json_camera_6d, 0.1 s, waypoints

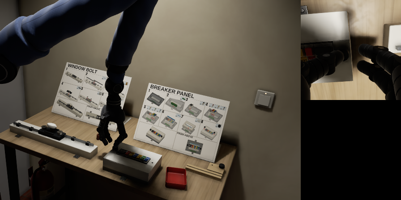R -168 180 1364, -9 91 41, -85 -28 44, 22, tips 0 -23 177, 15 21 179, -15 22 178. Base. Camera 829, 9 -91 -40
{"arm": {"position": [-0.168, 0.180, 1.364], "rotation": [-0.518, 0.305, -0.799, -0.851, -0.281, 0.444], "gripper": 0.022, "thumb": [0.000, -0.023, 0.177], "index": [0.015, 0.021, 0.179], "middle": [-0.015, 0.022, 0.178]}, "base": [0.000, 0.000, 0.000]}

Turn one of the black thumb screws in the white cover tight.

{"arm": {"position": [-0.170, 0.183, 1.359], "rotation": [-0.144, 0.391, -0.909, -0.985, -0.143, 0.095], "gripper": 0.023, "thumb": [0.000, -0.023, 0.177], "index": [0.015, 0.021, 0.178], "middle": [-0.015, 0.021, 0.178]}, "base": [0.000, 0.000, -0.001]}
